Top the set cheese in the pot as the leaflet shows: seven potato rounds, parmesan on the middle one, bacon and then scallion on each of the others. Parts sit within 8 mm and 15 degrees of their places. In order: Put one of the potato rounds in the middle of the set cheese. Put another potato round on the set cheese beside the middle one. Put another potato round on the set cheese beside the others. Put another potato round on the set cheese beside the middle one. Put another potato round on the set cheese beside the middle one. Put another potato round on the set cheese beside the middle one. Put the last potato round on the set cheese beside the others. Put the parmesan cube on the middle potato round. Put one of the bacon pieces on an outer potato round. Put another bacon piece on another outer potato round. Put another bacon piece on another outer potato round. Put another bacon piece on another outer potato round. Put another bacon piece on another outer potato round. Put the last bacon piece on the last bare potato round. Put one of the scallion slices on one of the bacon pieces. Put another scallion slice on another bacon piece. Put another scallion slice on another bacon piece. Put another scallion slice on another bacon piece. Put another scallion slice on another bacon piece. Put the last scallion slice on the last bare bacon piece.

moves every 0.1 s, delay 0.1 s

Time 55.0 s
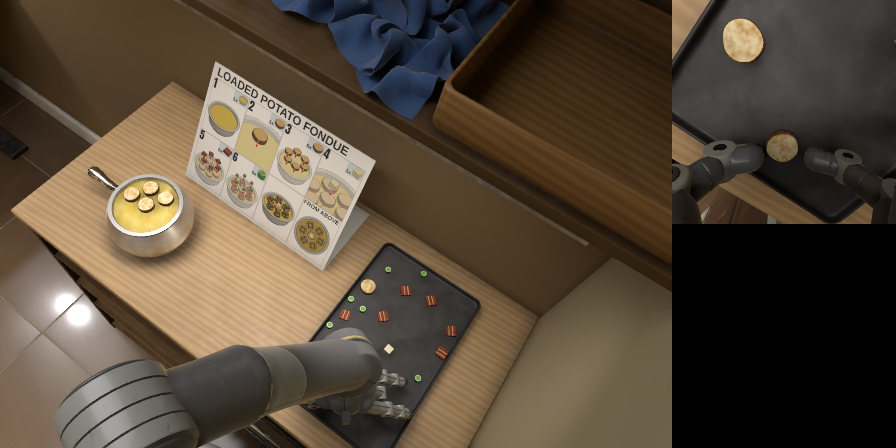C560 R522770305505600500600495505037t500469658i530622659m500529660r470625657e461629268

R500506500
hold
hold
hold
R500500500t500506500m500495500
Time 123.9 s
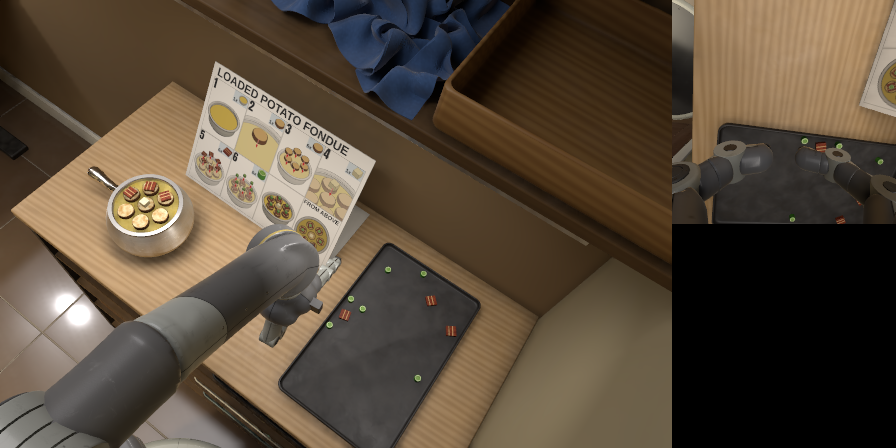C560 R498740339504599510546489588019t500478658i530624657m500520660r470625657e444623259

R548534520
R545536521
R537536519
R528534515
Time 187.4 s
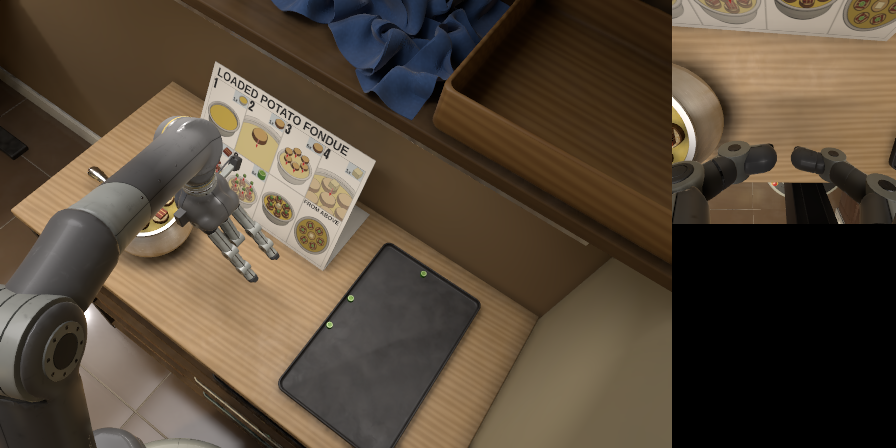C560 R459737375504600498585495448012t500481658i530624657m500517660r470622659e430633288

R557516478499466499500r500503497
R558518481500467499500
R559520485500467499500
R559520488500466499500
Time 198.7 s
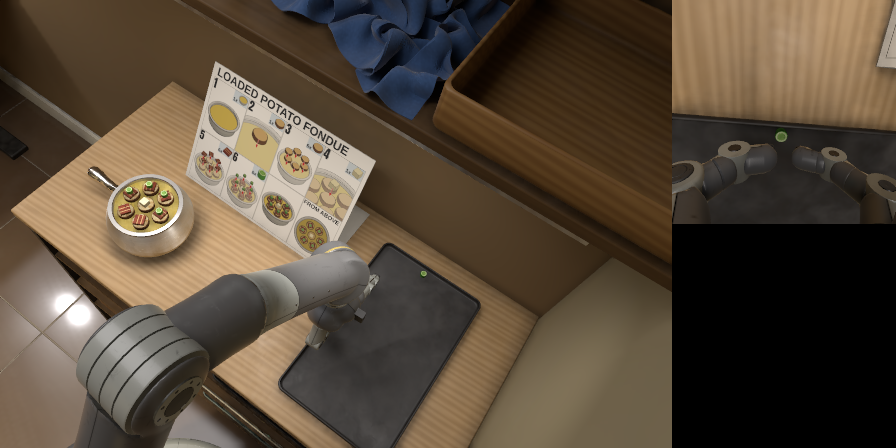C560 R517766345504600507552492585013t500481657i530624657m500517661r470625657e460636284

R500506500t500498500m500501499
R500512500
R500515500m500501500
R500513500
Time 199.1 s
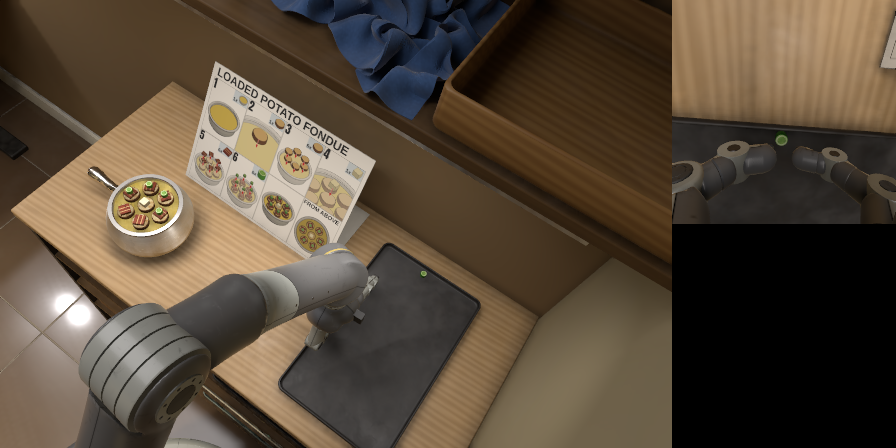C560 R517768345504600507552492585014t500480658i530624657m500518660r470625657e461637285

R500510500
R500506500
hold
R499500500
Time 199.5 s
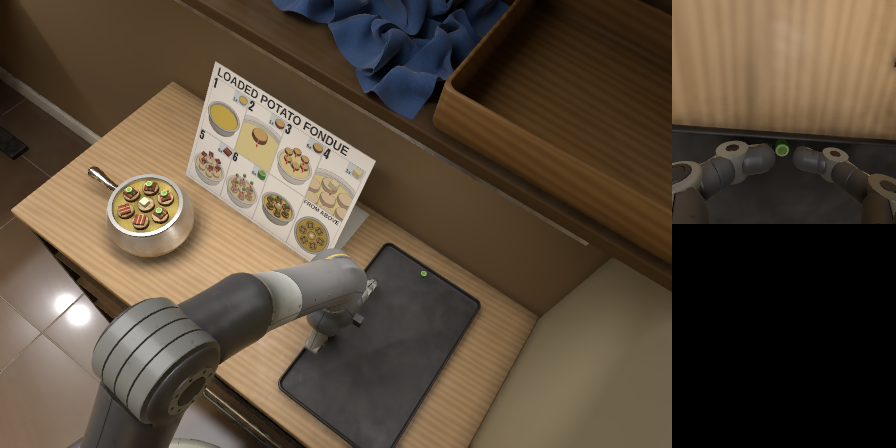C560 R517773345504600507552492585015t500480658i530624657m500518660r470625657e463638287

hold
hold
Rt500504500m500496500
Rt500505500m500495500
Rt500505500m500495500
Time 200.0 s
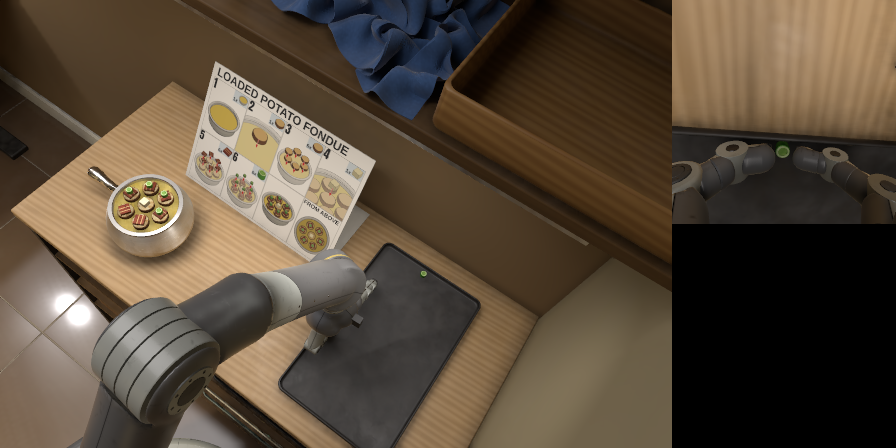C560 R516773345504600507552492585015t500480658i530624657m500518660r470625657e463638287

Rt500504500m500495500
Rt500503500m500495500
Rt500499500i500499501m500498499r500499501
Rt500499499i500496503m500498498r500495504
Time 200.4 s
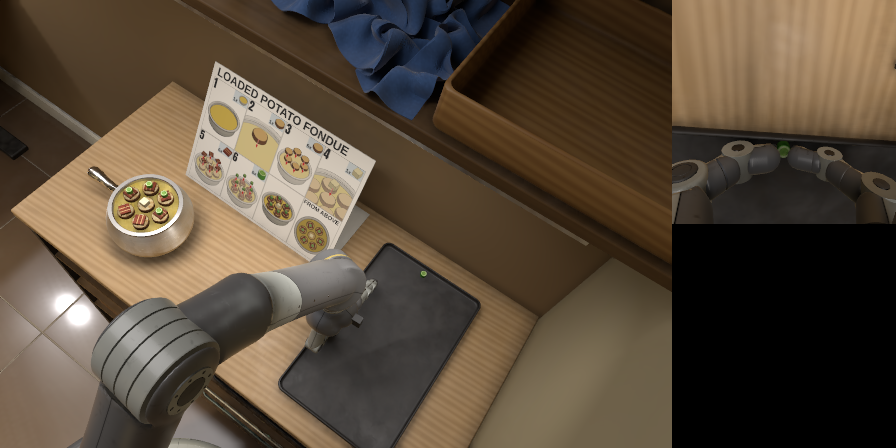C560 R516773345504600507552492585006t500484658i530624657m500513661r470625657e463638287

R500499500i500494505r500494505
R500495500t500502499i500494505m500497499r500494505
R497488498i500496504r500495504
R492480496i500497503m500498500
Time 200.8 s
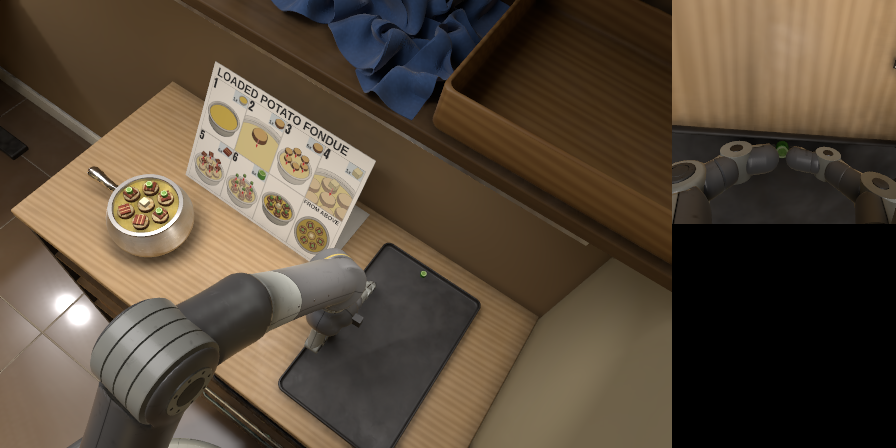C560 R517772345504600507552492585006t500483658i530619661m500512660r470620661e462638286

R482471492i500497502m500498499
R471465487i500501499
R461463484r500499501
R454463484i500499500
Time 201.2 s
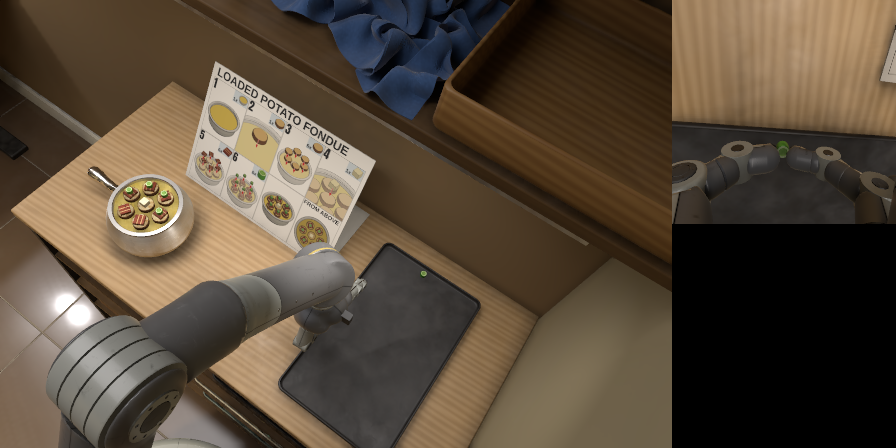C560 R509760342505600508552491585005t500484658i530616664m500512661r470617663e454631277

R450465486
R447467487
R445469490
R443471493498499501500
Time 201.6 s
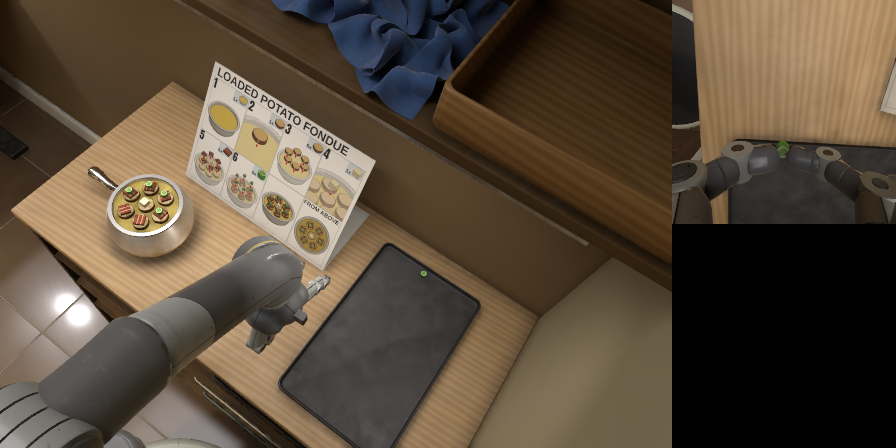C560 R487744336505600508552491585005t500484658i530615664m500512660r470616664e441623258

R442474497
R441476502499499501500
R441478508
R441481514
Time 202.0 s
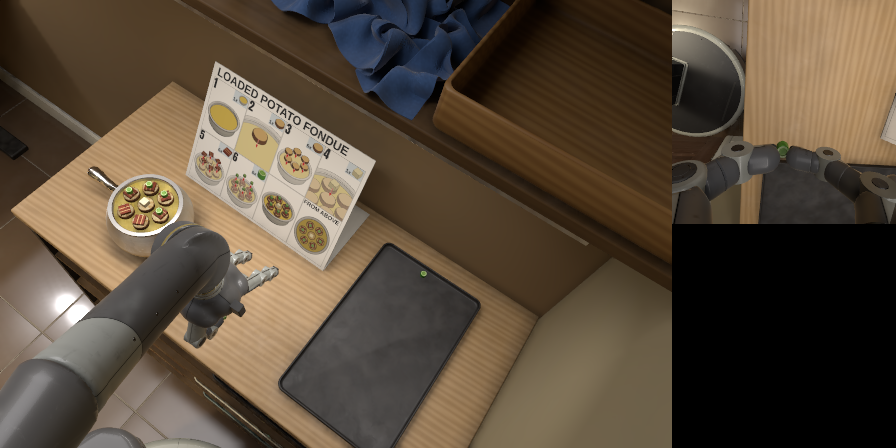C560 R465733334505600507552491585005t500484658i530615664m500512660r470616664e433621244

R442485522
R445488529
R450493537
R455498544500499501500
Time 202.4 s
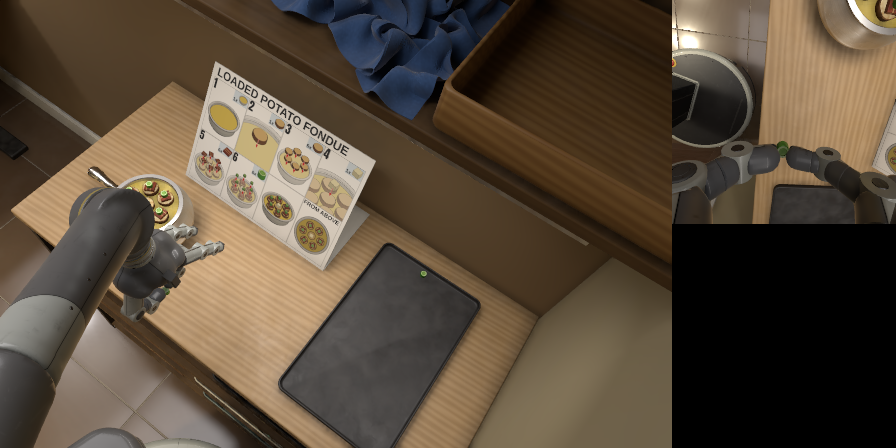C560 R436725344505600507551492585005t500484658i530615664m500512660r470616664e431621247

R462504550
R468509554
R476515556501499501500
R483519556
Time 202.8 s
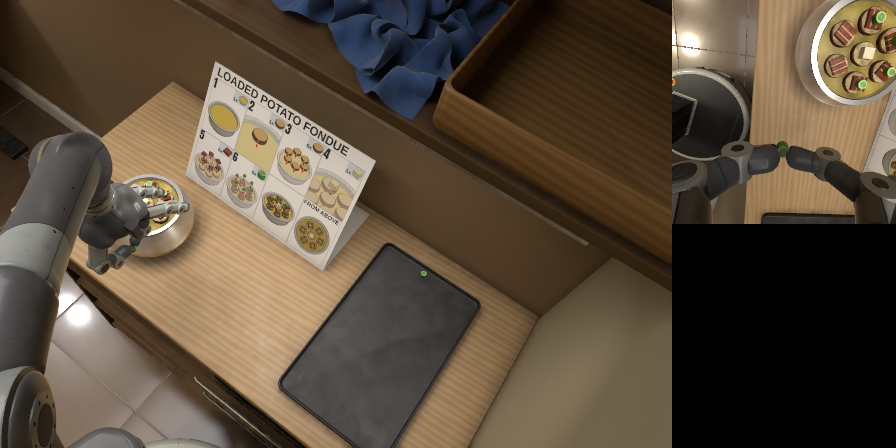C560 R419726366504600506551493586005t500484658i530615664m500512660r470616664e432625269

R489523550
R494525540e494521539
R498522526
R501517513502499500500
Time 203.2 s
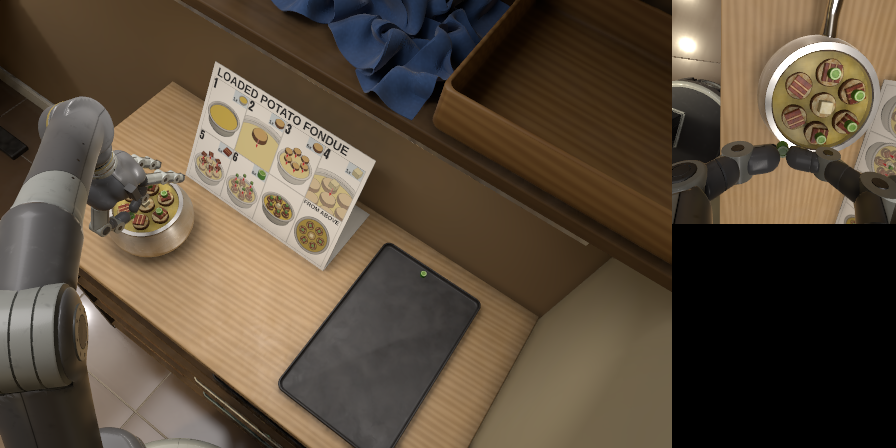C560 R414734385504600505550493586005t500484658i530615664m500512660r470616664e430635292

R502509504
R502503501
hold
hold
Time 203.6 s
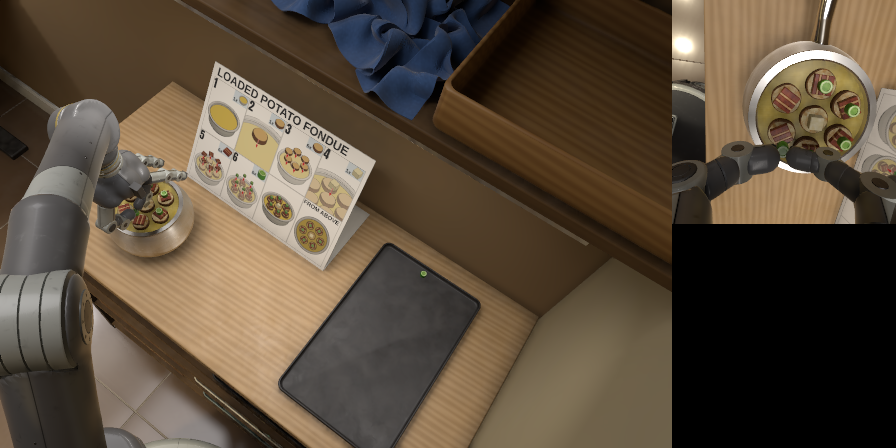C560 R413741391504600507550492586005t500484658i530615664m500512660r470616664e430638295

hold
hold
R500505500
R500510500
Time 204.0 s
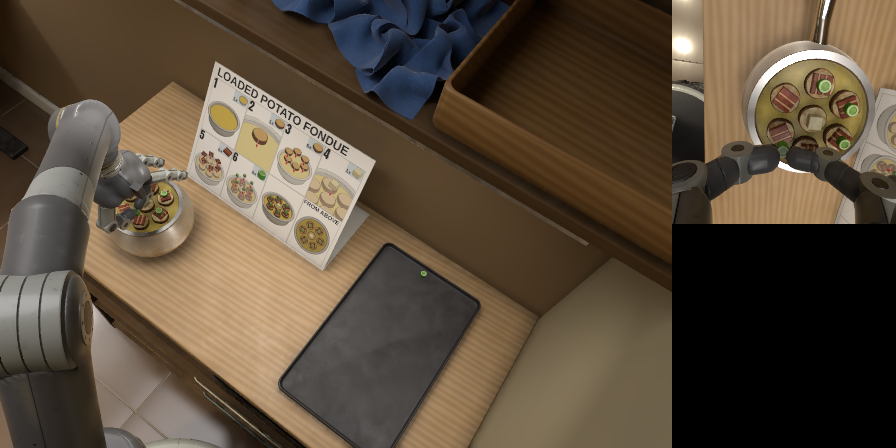C560 R414741391504600507550492586005t500484658i530615664m500512660r470616664e430638295

R500512500
R500511500
R500508499
R500504500
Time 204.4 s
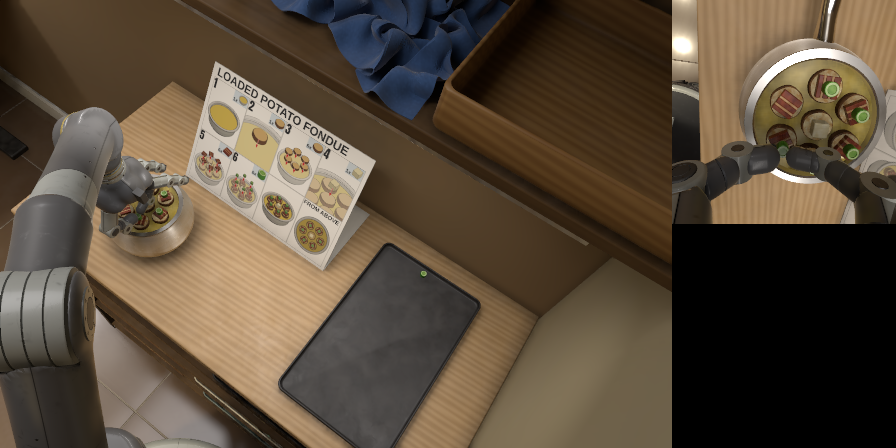C560 R413746391504600507550492586005t500484658i530615664m500512660r470616664e430639297

R500501500
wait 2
Rt500501500m500499500
Rt500501500m500499500
Rt500498500m500502500
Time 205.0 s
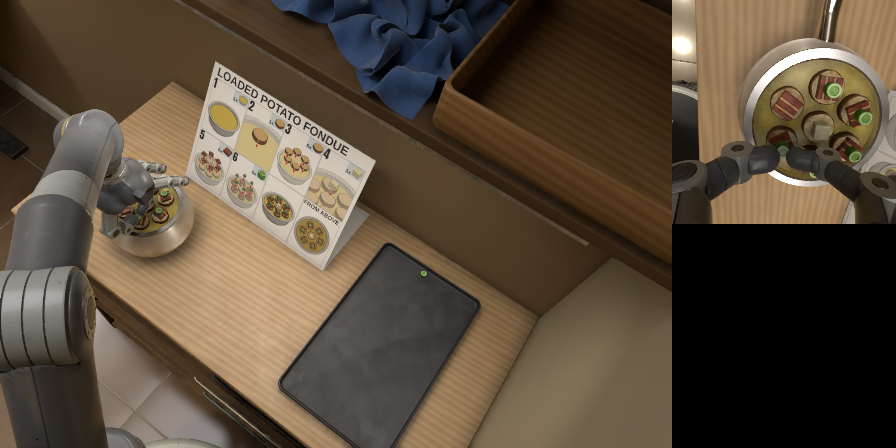C560 R413746391504600507550492586005t500484658i530615664m500512661r470616664e430639297

Rt500497500m500503500
Rt500496500i500501500m500505500r500501500
Rt500498500i500505496r500505496
Ri500507495r500506495
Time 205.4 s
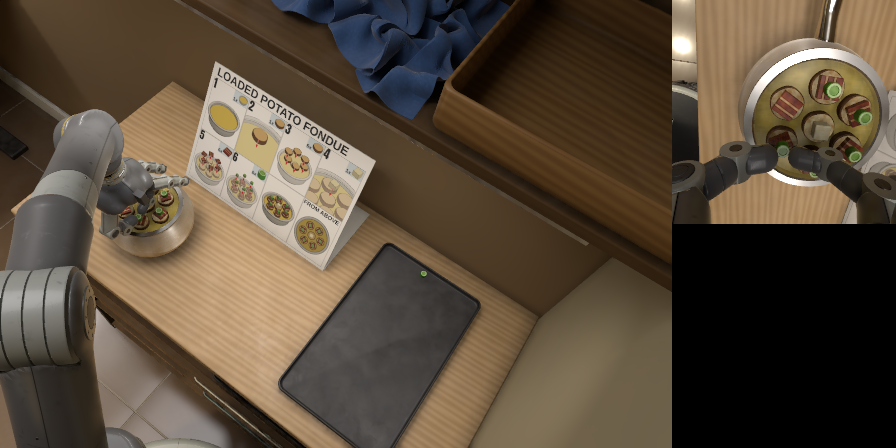C560 R413746391504600507550492586010t500482658i530615664m500515661r470616664e430639297

Ri500507495r500506495
R501496499i500505496m500500499r500505496
R502487498
R509478494500502500500i500502498
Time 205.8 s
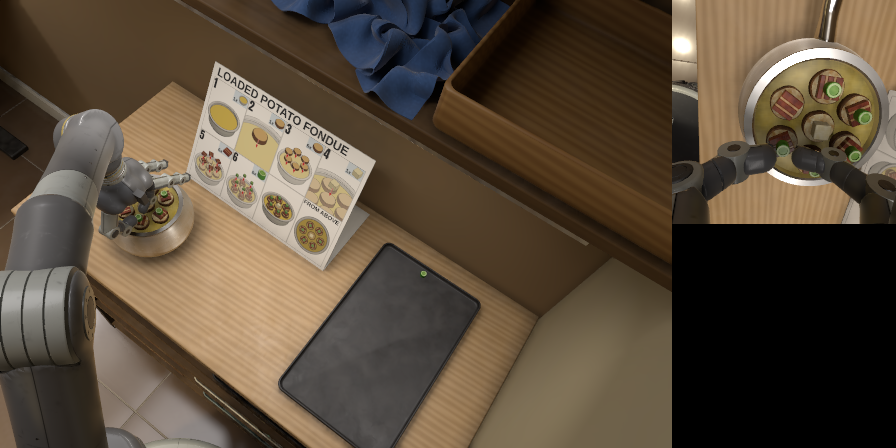C560 R414746391504600507550492586013t500481658i530623658m500517661r470623658e430639297

R520471489501506501500
R534471484501510502500
R546477481501514502500i500503497
R552485480501515503500
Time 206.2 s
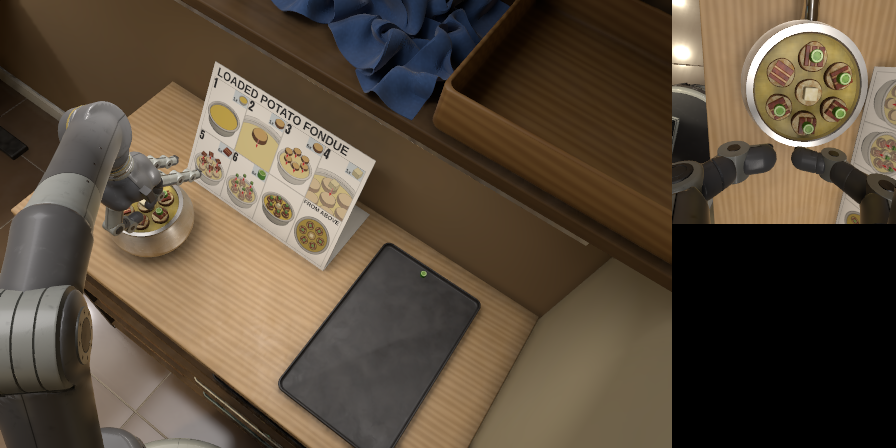C560 R422734386503600508557491582013t500481658i530622659m500517660r470624657e432633288

R556491481502515503500
R558495483502516502500
R558499486502516501500
R558502488502515501500
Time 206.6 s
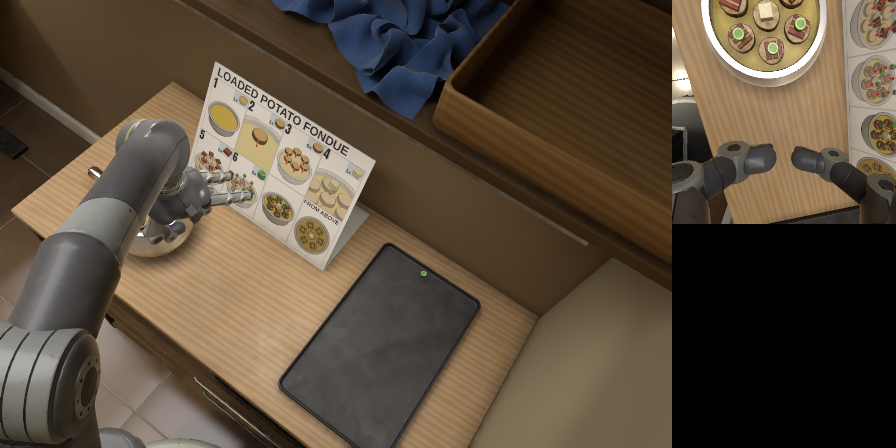C560 R446730378501599511575492565013t500481658i530622659m500517660r470624657e438628277

R559504489502515502500
R559505491503515501500
R559508493503516501500
R558510494503516501500
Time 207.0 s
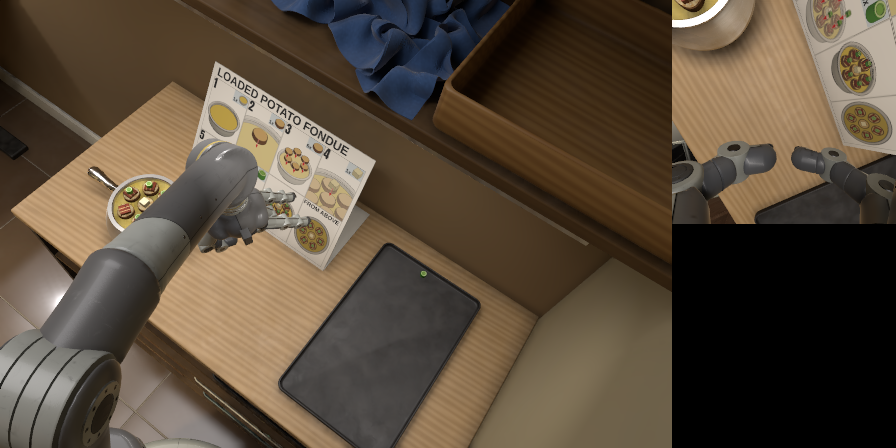C560 R473731373502599514588491546013t500481658i530622659m500517660r470624657e443628275

R558511496503515500500
R558511497503515500500
R558512499504516500500
R558514500504516500500
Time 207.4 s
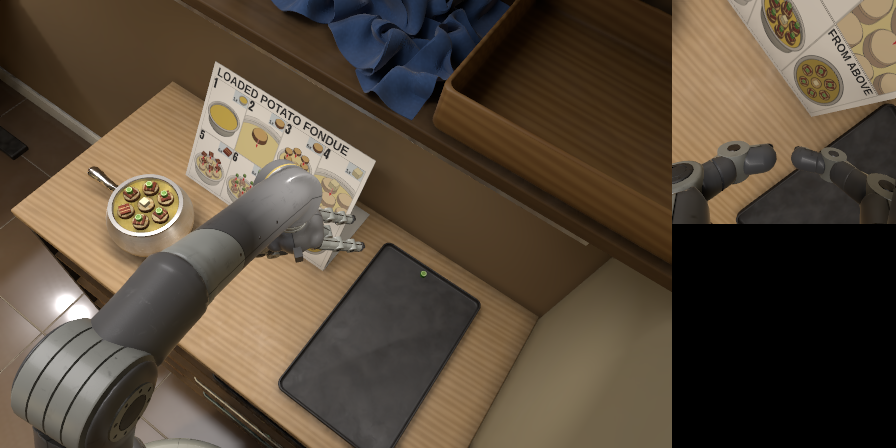C560 R499736370504598518597492523013t500481658i530622659m500517660r470624657e451630278

R558515501504515499500
R556517503504515499500
R556518503504516499500
R556519505504516499500
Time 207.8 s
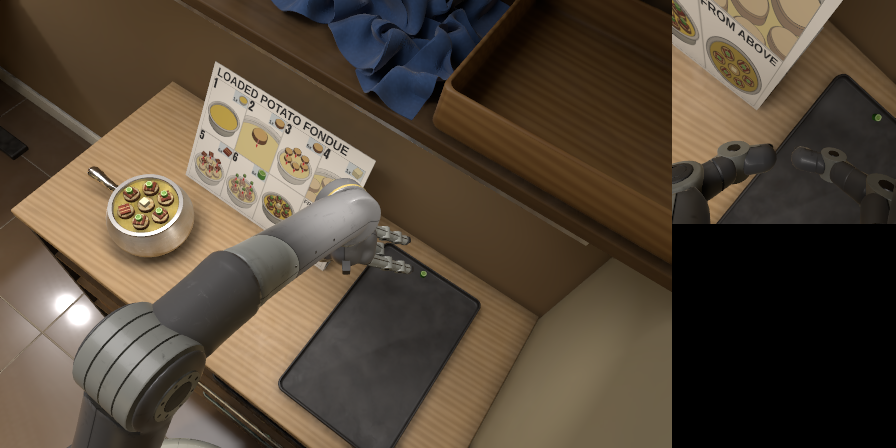C560 R521742371508597521600491502013t500481658i530622659m500517660r470624657e461637285

R556519506504515498500
R554522507503515498500
R553524509504516498500
R548525510504515497500
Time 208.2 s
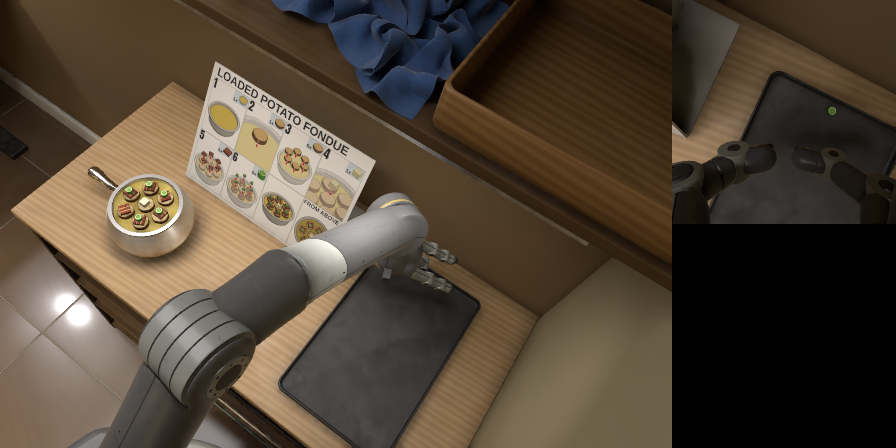C560 R546750372514596523597491477013t500481658i530622659m500517660r470624657e473648294

R540524508504515497500
R527521507503514497500
R516518505503511498500
R506512503502506498500
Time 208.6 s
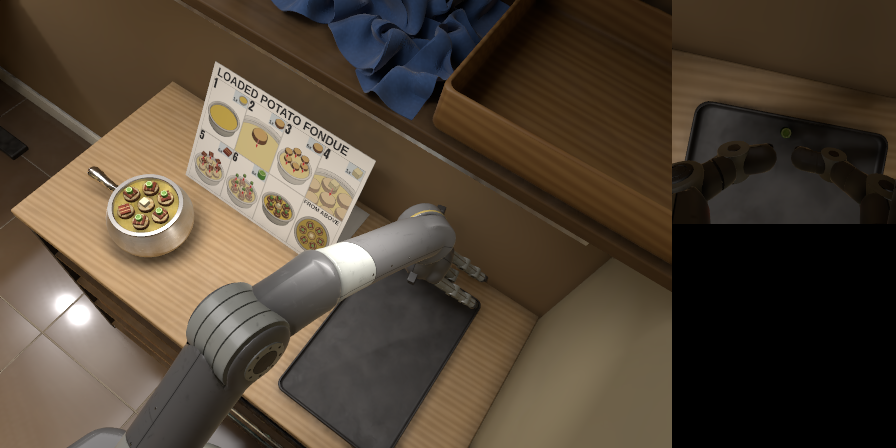C560 R568762376523595522587490453013t500481658i530622659m500517660r470624657e481660302

hold
R499500501
hold
R499501500500500500500
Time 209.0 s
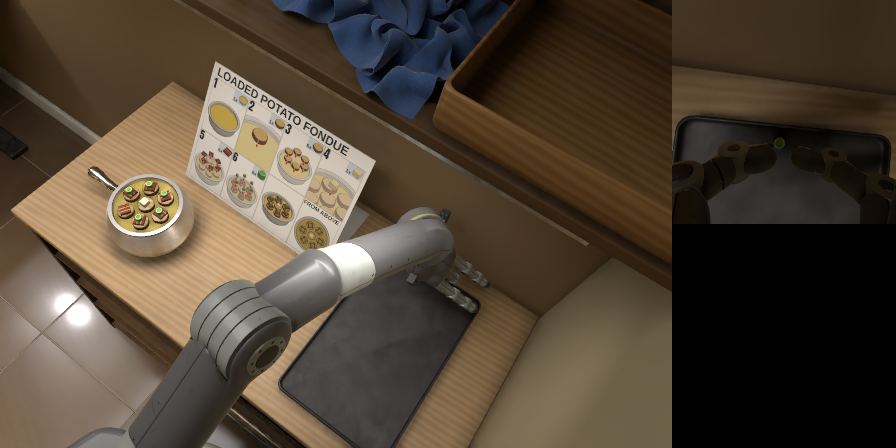C560 R570765376525594522585490448013t500481658i530622659m500517660r470624657e481662303

R499500500
R500500500t500499500m500501500
R500506500
R500513500
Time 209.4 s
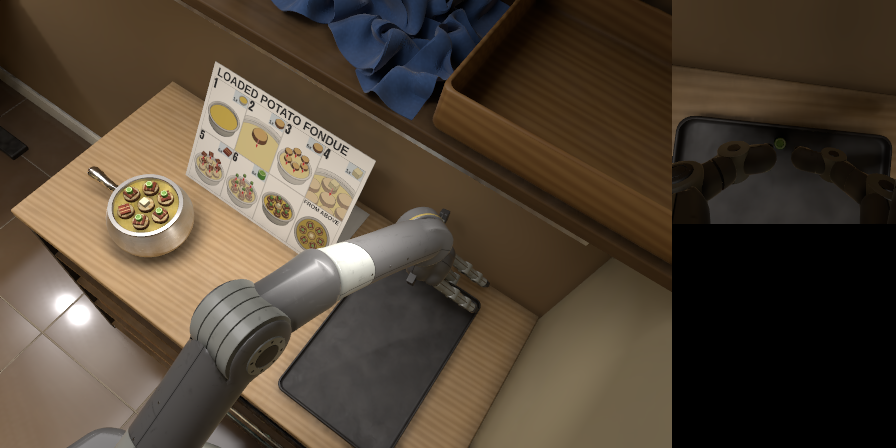C560 R569765376526594523585490448013t500481658i530622659m500517660r470624657e481662303

R500515500m500501500
R500513500
R500509500
R500506500
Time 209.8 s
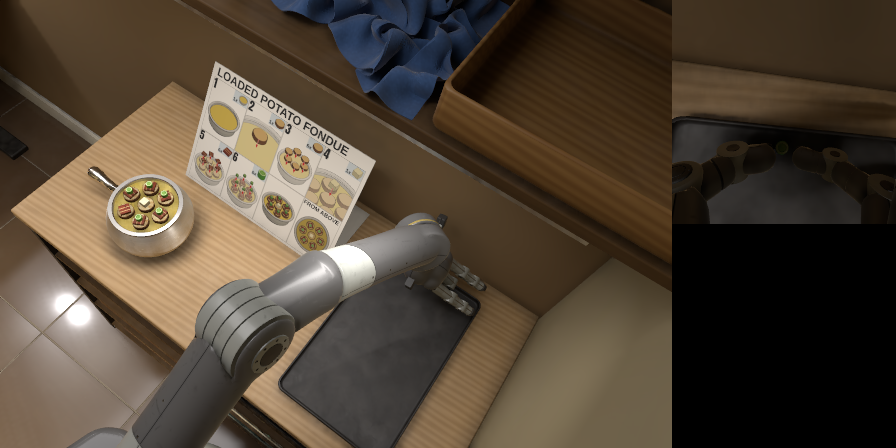C560 R569771376525594522585490448015t500480658i530622659m500518660r470624657e482665305

hold
hold
hold
R500500500t500505500i500503497m500495500
hold
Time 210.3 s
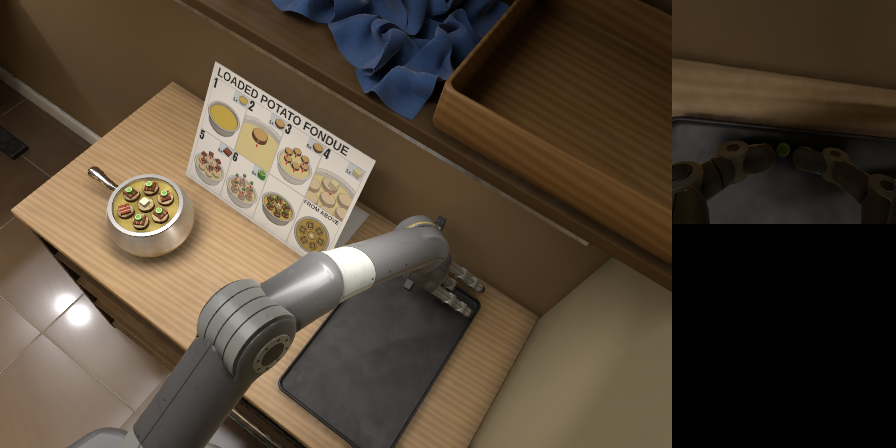C560 R569773376525594522585490448015t500480658i530622659m500518660r470624657e482665305

Rt500505500m500495500
Rt500504500i500503497m500495500
Rt500499500m500499500
Rt500499499i500501499m500498498r500499501
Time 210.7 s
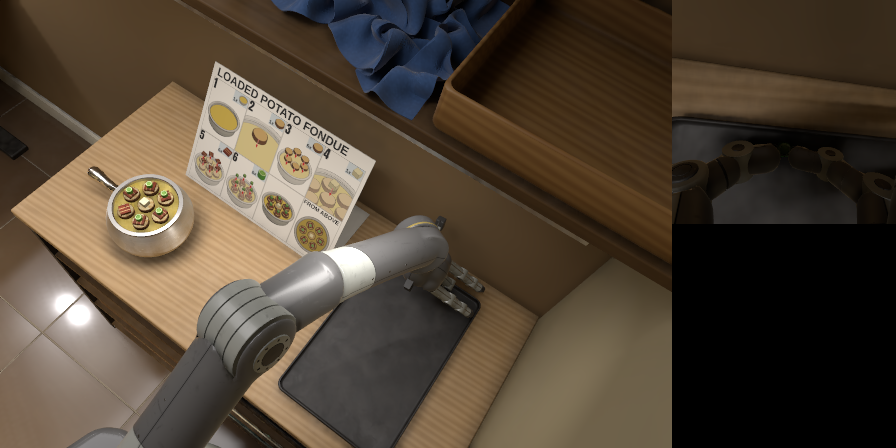C560 R569773377525594522585490448007t500484658i530621660m500514661r470624657e482665305

R500499500i500500499m500498498r500497502
R500497500t500502499i500499500m500497499r500496503
R498492499
R494485498r500495504
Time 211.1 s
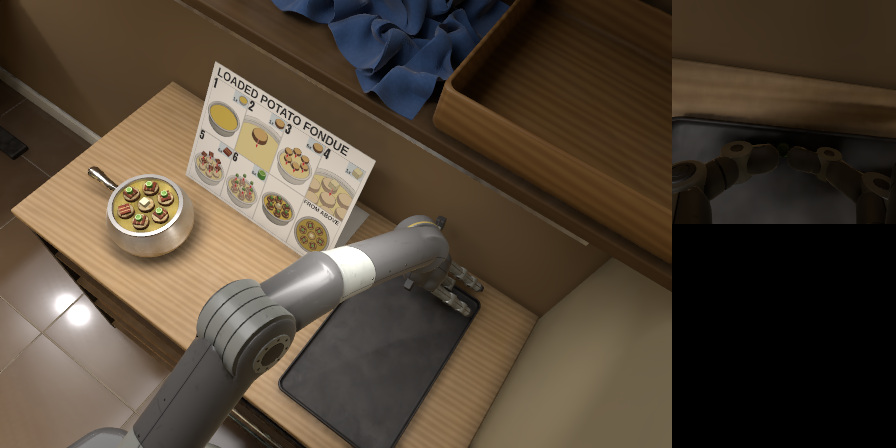C560 R569773377525594522585490448007t500483658i530618662m500513660r470622659e482665305

R485478497i500504497
R473472495500498500500
R462469494500496500500r500498502
R452470493499495500500
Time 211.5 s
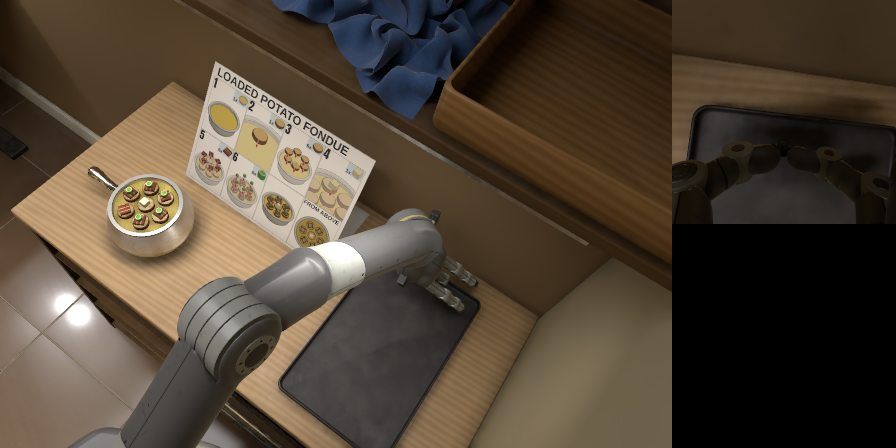C560 R563763375525594523585490449006t500484658i530617664m500513660r470617663e476657302

R446474493499495501500
R442477495499495501500
R442480495499494501500r500501499
R441483496499494501500
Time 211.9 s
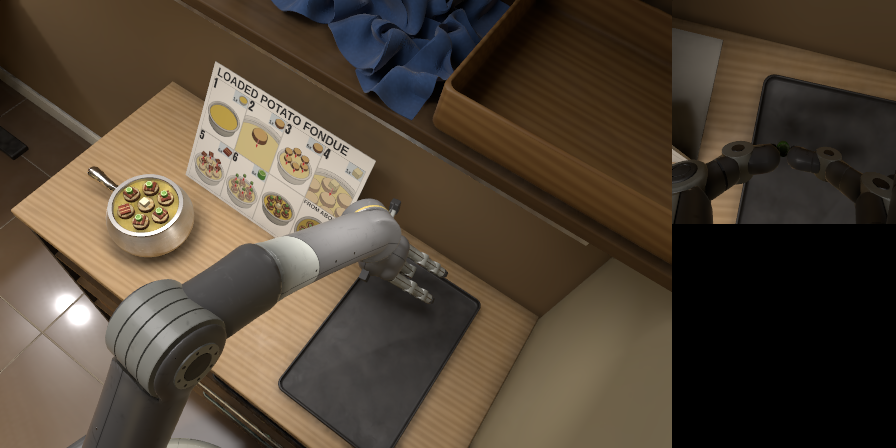C560 R543753373524594525588489454006t500484658i530619662m500513660r470616664e461641293

R441484497499495501500
R440485499499494500500r500499500
R440487500499494500500
R439489501499495501500
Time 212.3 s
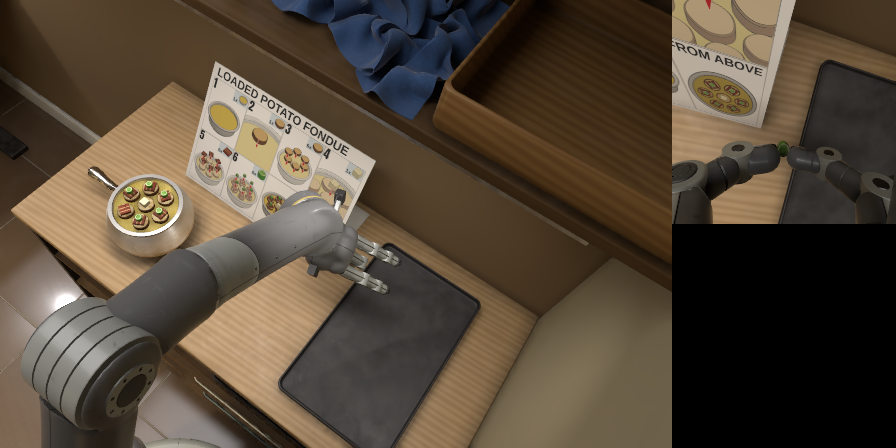C560 R513744372522594527592489463005t500484658i530619662m500513660r470616664e447632283

R439489502499495501500
R439490504499494501500
R440491505499494501500
R440492507500494501500
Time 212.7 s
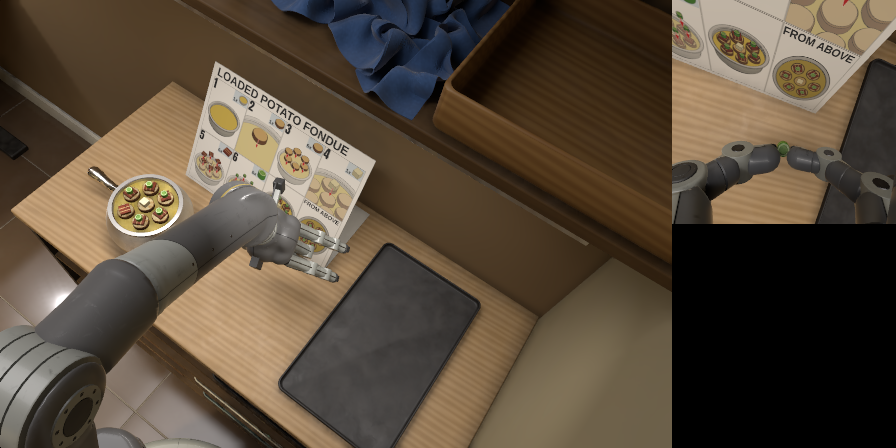C560 R490740373520594528595489470005t500484658i530619662m500513660r470615664e438627274

R439493508500494500500
R440494509499494500500
R440496511500495501500
R441497512500495501500
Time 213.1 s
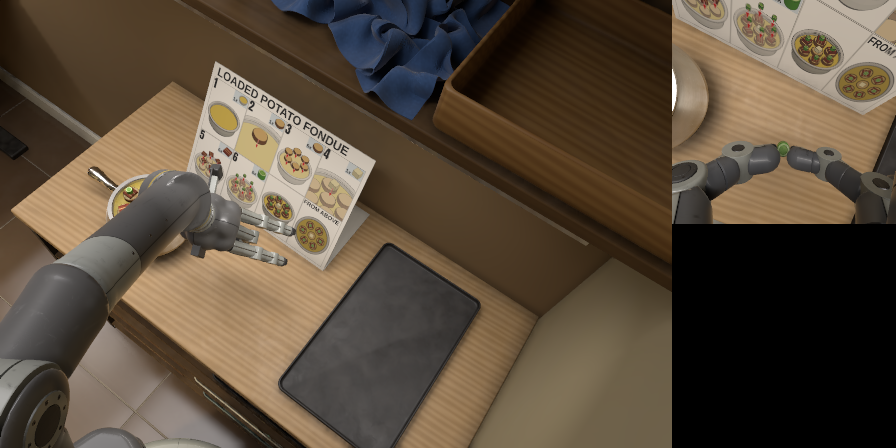C560 R459736377517594530597489480005t500484658i530619662m500513660r470615664e432625270

R441497514500494500500
R441498517500494500500
R441501518500494501500
R443503520500494501500
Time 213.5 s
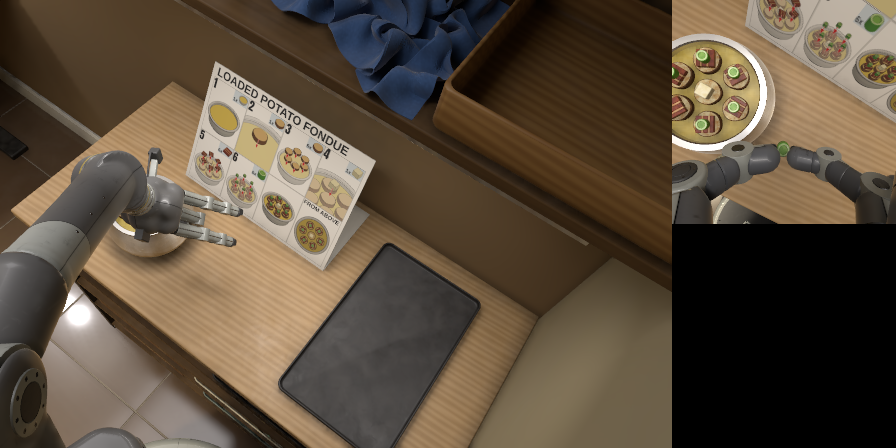C560 R436735383515594531598489487005t500484658i530619662m500513660r470615664e426627273

R448506521500494500500
R456508520500494500500
R467510516500495501500
R480511511501496501500
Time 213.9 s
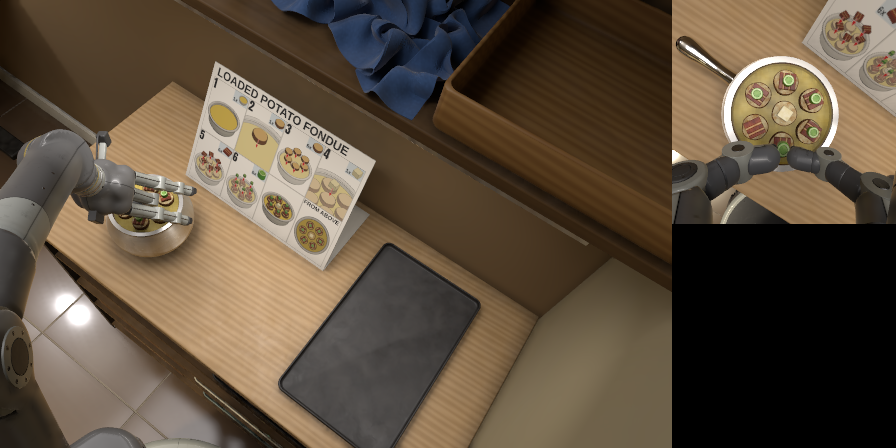C560 R410737393512594532599489497005t500484658i530619662m500513660r470615664e419631283

R491509506
hold
hold
hold
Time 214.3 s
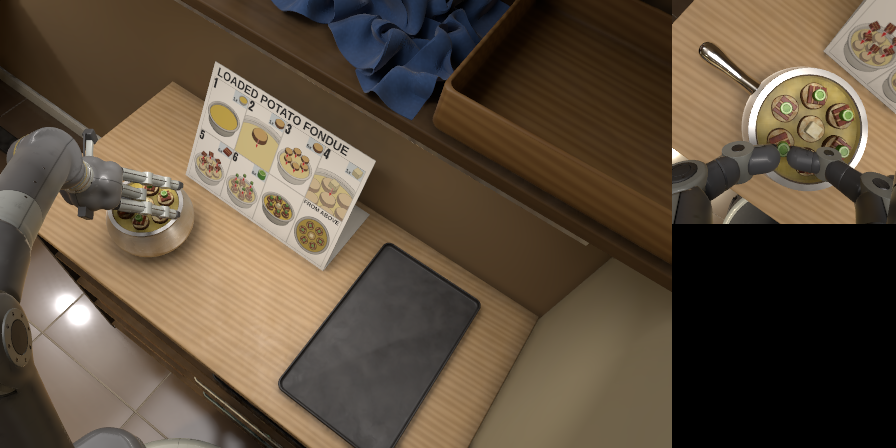C560 R404741396510594532599489500005t500484658i530619662m500513660r470615664e417634287

hold
R500505500
R500510499
R501512499
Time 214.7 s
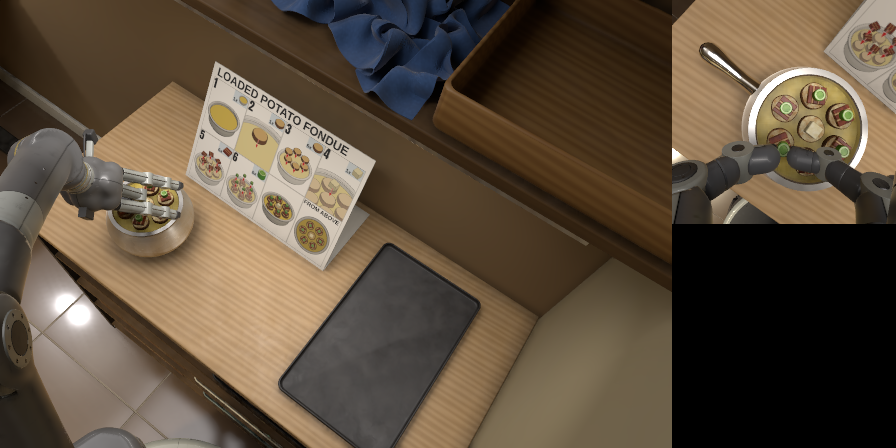C560 R404741396510594533599490500005t500484658i530619662m500513660r470615664e417634287

R501511500
R500508500
R500505500
hold
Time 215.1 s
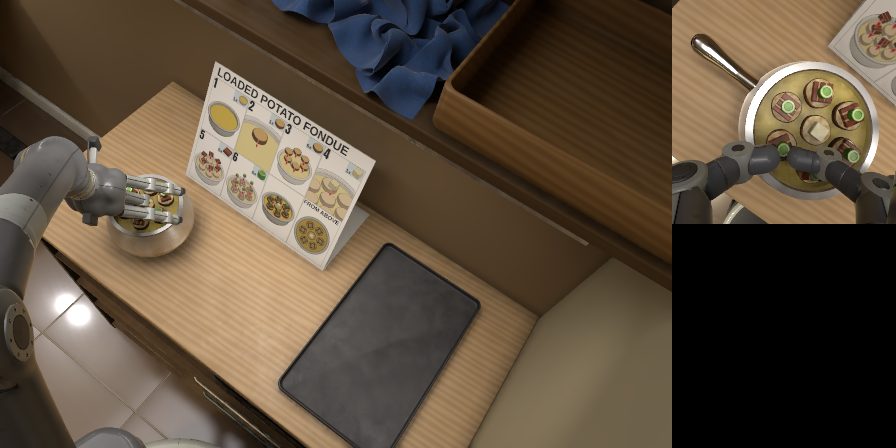C560 R404746396510594533599490500005t500484658i530619662m500513660r470615664e416635288

hold
hold
hold
Rt500501500m500499499
